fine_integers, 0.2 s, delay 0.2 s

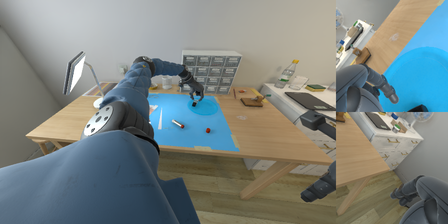R 496 63 205, 0 0 -100, 100 0 0, 96, tips 17 -13 122, 29 106 124, 6 107 125, -13 41 67. L 554 666 53, 12 13 -98, -85 53 -4, 16, tips 18 -24 123, 26 -70 124, 6 -44 74, -13 -40 66. Camera 152 84 473, 24 74 -62, 95 -31 0
49606,6286,20530,-22217,-22211,46,9600,1678,-1298,12183,2905,10594,12350,560,10698,12462,-1314,4069,6672,55419,66597,5289,-14483,25965,772,1603,1752,-2416,12274,2560,-6960,12410,560,-4379,7439,-1313,-4027,6563

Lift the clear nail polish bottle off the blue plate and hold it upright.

49601,6286,20529,-22213,-22208,21,9600,1682,-1267,12195,2905,10594,12350,560,10697,12462,-1299,4071,6662,55061,66004,4421,-14481,25972,768,2425,1665,-1814,12357,2548,-7424,12483,560,-4388,7489,-1311,-4025,6580
